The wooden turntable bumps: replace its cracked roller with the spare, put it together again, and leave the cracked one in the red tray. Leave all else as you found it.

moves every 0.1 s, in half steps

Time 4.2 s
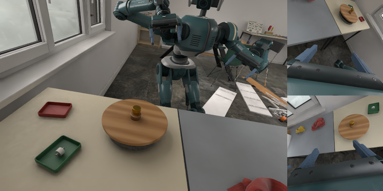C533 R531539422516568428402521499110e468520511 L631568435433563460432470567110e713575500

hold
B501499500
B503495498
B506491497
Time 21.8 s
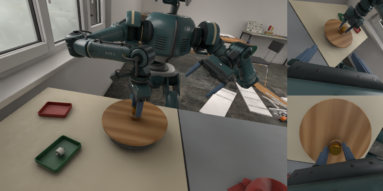C533 R505594363500600500477500597044e440547402 L560568381428563471443470576110e651575433

R500500500500608500500
R500500500500608500500
R500500500500608498500e500500500
R500500500502610498500
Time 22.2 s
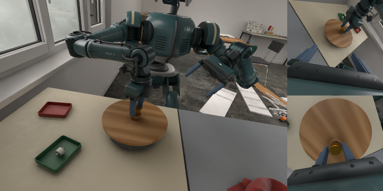C533 R505594363500600500557500582044e440547402 L560568381428563471443470576110e651575433

R500500500502610500500
R500502500500608500500
R500500500500610500500
R500498500500610500500
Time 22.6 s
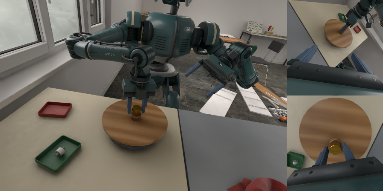C533 R505593363500600500599500514044e441549402 L560568381428563471443470576110e651575433

R500500500500608500500e500500500
R500502502500610500500
R500500500500612500500
R500500500500610500500
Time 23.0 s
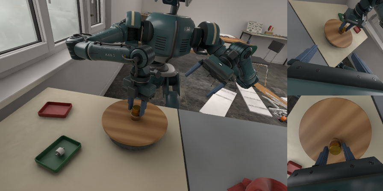C533 R505594363500600500577500436044e441550402 L560568381428563471443470576110e651575433

R500500500500610500500
R500500500500606500500e500500500
R500500500500594500500
R500500500500576500460
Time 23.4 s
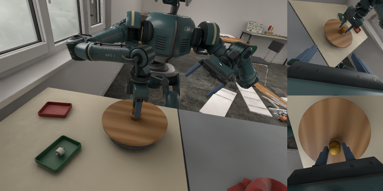C533 R505594363500600500512500401044e441551402 L560568381428563471443470576110e651575433

R500502500500544498460
R500500500500516498460
R500498500500504500466
hold
hold
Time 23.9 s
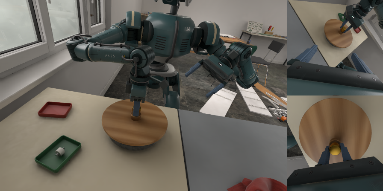C533 R505594363500600500499500400033e441552402 L560568381428563471443470576110e651575433

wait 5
R500496498
hold
hold
R500496498500470500500
R500496498500436500500
R500496498500412500500
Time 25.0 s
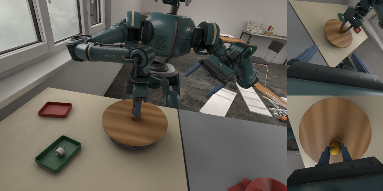C533 R505594363500600500522500402033e441551402 L560568381428563471443470576110e651575433

R500496500498396500500e500490498
R500496500498390500500
R500496500500392500500
R500496500500390500500
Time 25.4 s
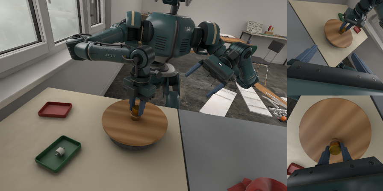C533 R505594363500600501586500448033e441550402 L560568381428563471443470576110e651575433

R500496500498390500500e498490500
R500496500500390500500
R500496500500392500500
R498496500500390500500
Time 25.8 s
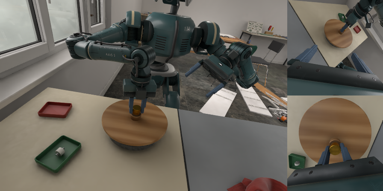C533 R505594363500600500596500529033e441549402 L560568381428563471443470576110e651575433

R498496500500390500500e498490500
R498496500500390500500
R498496500500392500500
R498496500500392500500
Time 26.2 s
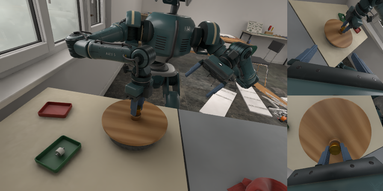C533 R505594363499600500552500585033e441548402 L560568381428563471443470576110e651575433

R498496500500390500500e494486501
R496496500500390500500
R496496498500390500500
R496496498500392500500
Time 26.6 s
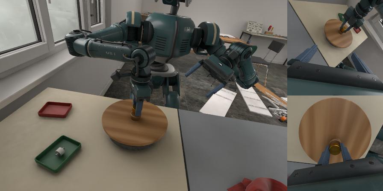C533 R505594363500600500461500592033e440546402 L560568381428563471443470576110e651575433

R496496498500392500500
R498496498498390500500
R498496498498392500500e496488502
R498496498498390500500
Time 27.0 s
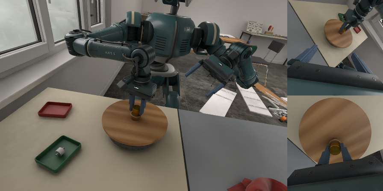C533 R505594364500600500406500534033e440545402 L560568381428563471443470576110e651575433

R498496496498392500500
R498496496498392500500
R498496496498392500500
R500496496498406500500
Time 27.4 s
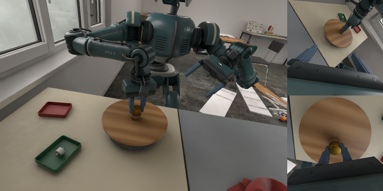C533 R505594363500600500411500453033e440545402 L560568381428563471443470576110e651575433

R500496496498426498511
R500496496498456498500
hold
hold
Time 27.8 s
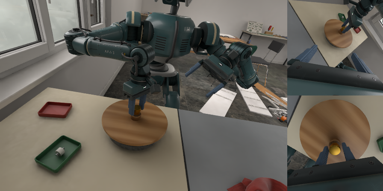C533 R505593363501600499433500425044e440545402 L560568381428563471443470576110e651575433

R500502502500506500500
R500500502502532500500e502494498
R500500500502562500500
R500500500500586500500
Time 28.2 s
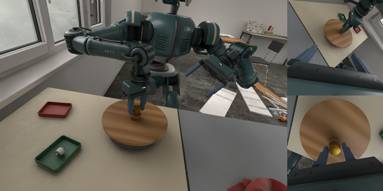C533 R505593363500600500417500444044e440544402 L560568381428563471443470576110e651575433

R500502500500602500500
R500500500500608500500
R500500500500610500500e502498498
R500500500502610500500
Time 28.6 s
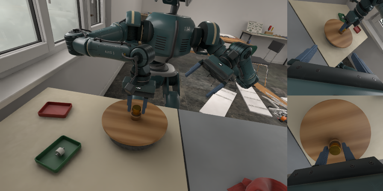C533 R505593363500600499402500520044e440545402 L560568381428563471443470576110e651575433

R500500500502608500500
R500500500500608500500
R500500500500608500500
R500500502500610500500e500500500
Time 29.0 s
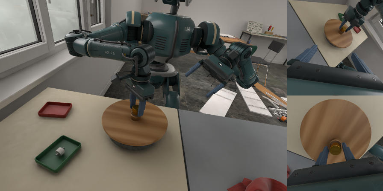C533 R505593363500600500449500586044e440547402 L560568381428563471443470576110e651575433

R500500500500610500500
R500500500500610500500
R500500500502610500500
R500500500502608500500
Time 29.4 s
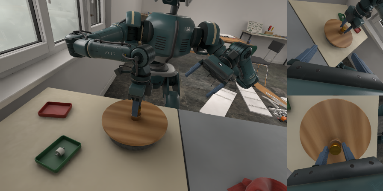C533 R505593363500600500529500596044e441547402 L560568381428563471443470576110e651575433

R500500500500610500500e500500500
R500500500500610500500
R500500500500608500500
R500502500500608500500
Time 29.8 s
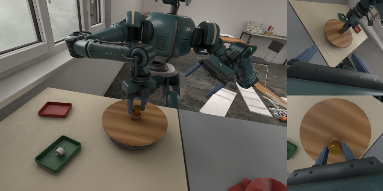C533 R505593363500600500590500543044e441548402 L560568381428563471443470576110e651575433

R500500500500610500500
R500498502500610500500e500500500
R500500500500610500500
R500500500500610498500
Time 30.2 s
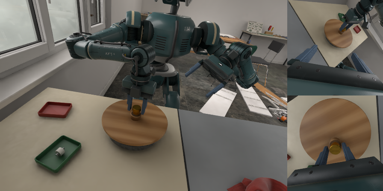C533 R505593363500600500592500462044e441549402 L560568382428563471443470576110e651575433

R500500500500610498500
R500500500500608500500e500502500
R502500500500606500500
R500500500500594500500
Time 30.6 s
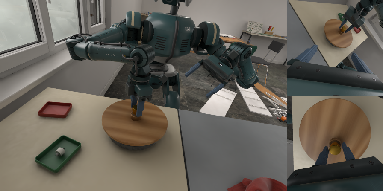C533 R505593363500600500544500410044e441550402 L560568381428563471443470576110e651575433

R500500500500576500460
R500500500500546500460
R500500500500516500460
hold
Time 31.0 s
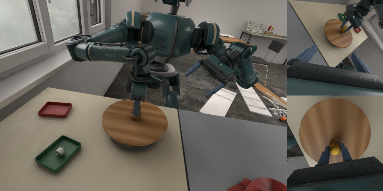C533 R505593363500600500498500400033e441551402 L560568381428563471443470576110e651575433

R500500498500500500500
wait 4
R500500498500468500500
R500500498500436500500
R500500500500412500500e498490500
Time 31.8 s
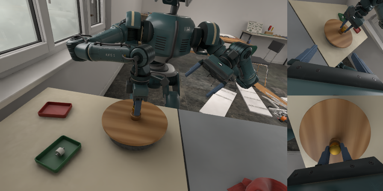C533 R505593363500600500521500402033e441551402 L560568382428563471443470576110e651575433

R500500500500396500500
R500500500500390500500
R500500500500392500500
R500500500500390500500e498492500
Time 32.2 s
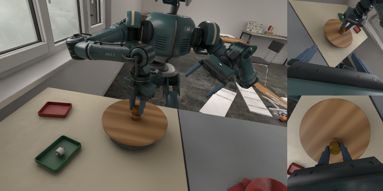C533 R505593363500600500585500448033e441550402 L560568381428563471443470576110e651575433

R500500500500392500500
R500500500500390500500
R500500500500390500500
R498500500500388500500e498490500
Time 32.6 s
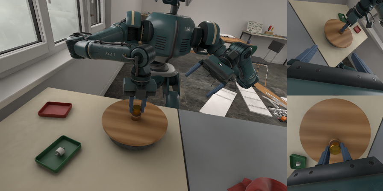C533 R505593363500600500599500517033e441549402 L560568381428563471443470576110e651575433

R498500500500390500500
R498500500500390500500
R498500500500390500500
R498500500498390500500
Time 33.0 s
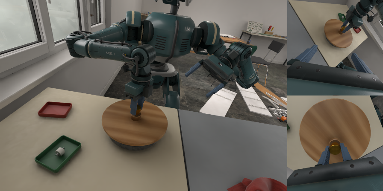C533 R505593363500600500553500585033e441547402 L560568381428563471443470576110e651575433

R498500500498390500500e496490502
R498500500500390500500
R498500498500390500500
R498500498498390500500
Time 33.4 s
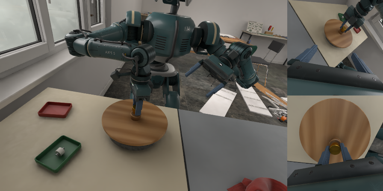C533 R505593363500600500463500593033e440546402 L560568382428563471443470576110e651575433

R498500498498392500500
R498500498498392500500
R498500498498390500500e496490502
R498500498498390500500
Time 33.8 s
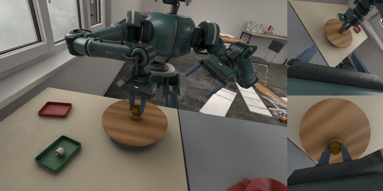C533 R505593363500600500406500535033e440545402 L560568382428563471443470576110e651575433

R498500498498392500500
R498500498498392500500
R498500498498392498500
R500500498498406498500
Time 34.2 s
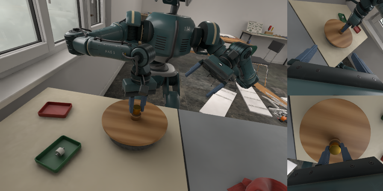C533 R505593363500600500411500455033e440545402 L560568382428563471443470576110e651575433

R500498498500424500500e496492502
R500494498500456500500
R500492498
R500492498
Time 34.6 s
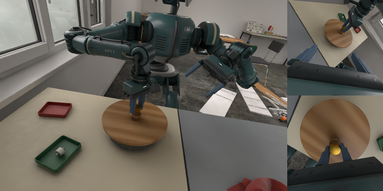C533 R505592363500600500433500426033e440544402 L560568381428563471443470576110e651575433

hold
hold
hold
R500488500 L488504497500498498460
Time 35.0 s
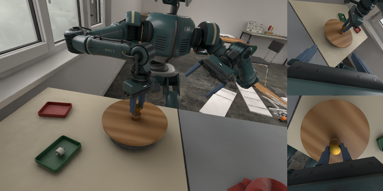C533 R505592363500600500433500426033e440544402 L560568381428563470442470576110e651575433

R498476500500502500500 L473510491498498496460
R492466503500508500500 L449518485497496492460
R481464506500518500500 L432524479497492488461
R460474516500526500500 L416528474496490483500
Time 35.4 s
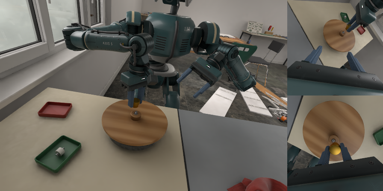C533 R503585364500600500428500431033e438541403 L550571378433567467438475574080e642576425

R437488526500532500500 L408530471496490483500
R425498529500534500500 L406530473496490483500
R425502529502534500500 L410528473496490483500
R423504531502536500500 L408528471494490483500
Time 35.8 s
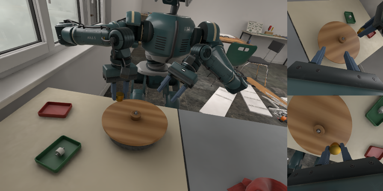C533 R485584370500600500411500455033e427541413 L527579371447575460429487570059e622574412

R423504531500536500500 L408528473494490483500
R425504529500536500500 L414524476496490483500
R423504529500536500500 L422522476497490486500
R423506529500534500500 L443516482497492490500
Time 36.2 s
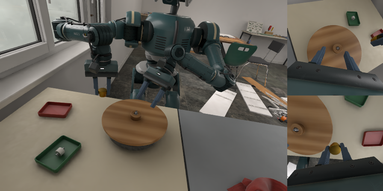C533 R468585376500600499402500481033e416541428 L509584365459579454424498565059e601569405

R425510529500534500500 L467508491497496494500
R431524527500536500500 L486504497
R439542524502536500500 L496502498500500500500
R454558518502534502500
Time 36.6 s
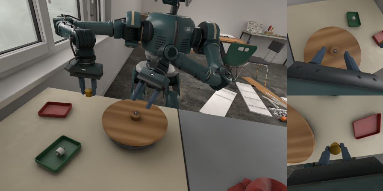C533 R453593381500600500400500508033e410540442 L506585364461579453423500564059e596568405

R469570511500534502500
R483576504500534500500
R494576501500534500500
R500564500500526500500
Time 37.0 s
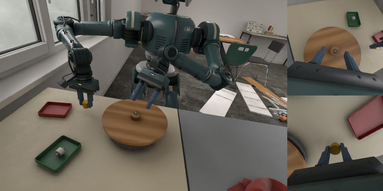C533 R450609382500600500406500533033e409541445 L506585364461579453423500564059e596568405

R500548500498516500500
R500530500498508500500
R500520500
R500510500
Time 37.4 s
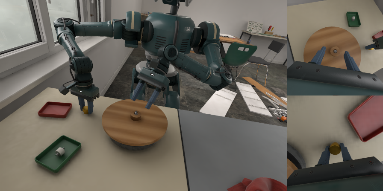C533 R450616382500600499408501538033e410543444 L506585364461579453423500564059e596568405

hold
L500500500
hold
R500500500
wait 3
R500500500500500500519 L496506498
L492516495
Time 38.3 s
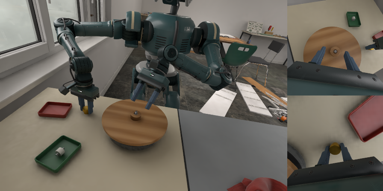C533 R450616382500600499408500538038e410543444 L505586364461579453423500564059e596568405

L487532493
L483544490
L485546492500502500500
L492540495
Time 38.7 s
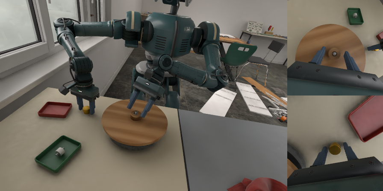C533 R450616382500600499408501538052e410543444 L502594362461579453423500564059e594571406

L498532500
L500520500500500500460
L500510500500498500460
L500504500500498500460
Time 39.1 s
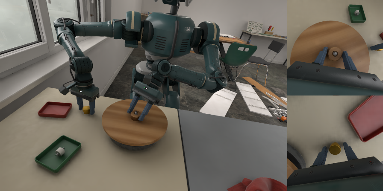C533 R450616382500600499408501538052e410543444 L502599362461579453423500564044e594573407

L500500500500500500460
L500500500500500500460
hold
hold
hold
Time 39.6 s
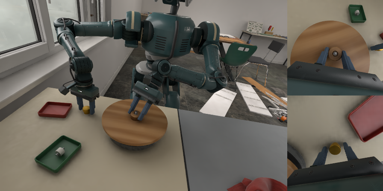C533 R450616382500600499408501538052e410543444 L502599362461579453423500564041e594573407

hold
hold
hold
R500502500
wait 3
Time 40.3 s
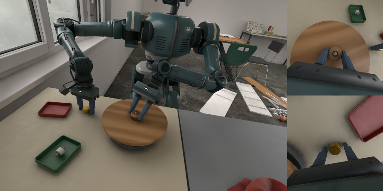C533 R450616382500600499408500538052e410543444 L502599362461579453423500564041e594573407

R500488500 L500488500
R500472500500500502500 L500472500
R500450498494500503500 L498452500
R503432494485500507500 L500440502
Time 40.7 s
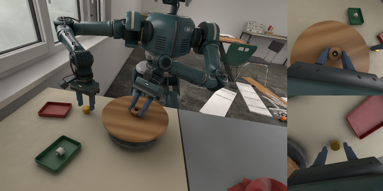C533 R450608382498600496408500538052e409542446 L502592362462580453423500564041e593571406

R510426481475500512500 L504434500500498500500
R521432468468500515500 L515438493500494500500
R530442457466500515500 L540452480500490502500
R539454448466500515500 L567470468500484500500
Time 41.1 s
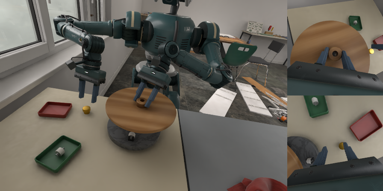C533 R456594374489595472408500538052e409540445 L508581359464580451419500559041e595565404

R546464442468500515500 L584486460500482500500
R546470444468500515500 L591494457498482500500
R537476455475500512500 L593498455498480500500
R525484468481500508500 L593496457500480500500
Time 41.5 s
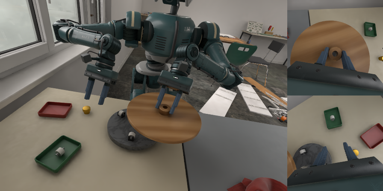C533 R465587363480586453408500538052e414543434 L529580350472580446411500546041e607565404

R512494483 L593496457500480500500e551508511
R505498494498500502500 L595498457500480500500e549508513
R500500500 L593498457500482500500e549498511
L595498457500480500500
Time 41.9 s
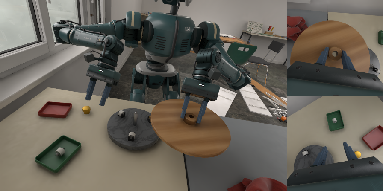C533 R466587362479584450408499539052e415544431 L550580340480580443406500533041e619565407

L595498457498480500500
L590496459498480500500
L586496460500482500500
L576496465500484500500
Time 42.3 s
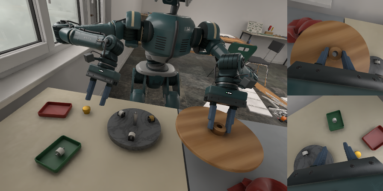C533 R466587362479584450408499538052e415544431 L567580332487580441402500521041e628564409

L557498475498488500500
L534498485498492500500
L515496493
L504496498
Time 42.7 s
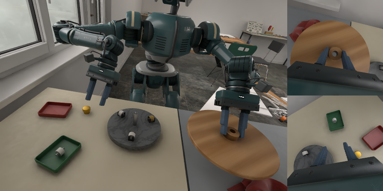C533 R466587362479584451408499538052e415544431 L576580328491579440401500514041e631564411

hold
hold
R516500504500492500494
R537500508500482500500
R559500512500474500500
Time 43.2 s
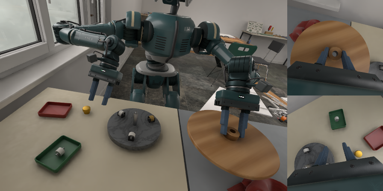C533 R470587363482584449405499533046e415545431 L576580328491579440401500514041e631564411

R577500514500466500500e513498473
R585500514500462500500e515500469
R585498516500464500500
R583502518500464498500
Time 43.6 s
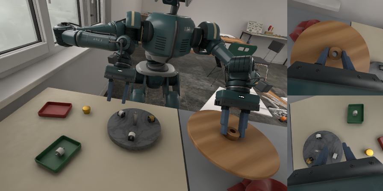C533 R487587366496584446400499507046e419545424 L576580328491579440401500514041e631564411

R583504516500462498500
R583506516500462500500
R583508518500464500500
R583510518500464498500
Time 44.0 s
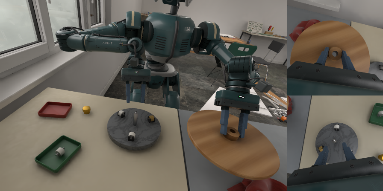C533 R506588371511584447402499478046e426548416 L576580328491579440401500514041e631564411

R579514518500464498500
R563516514498470500500
R541514510498480500500
R520508506
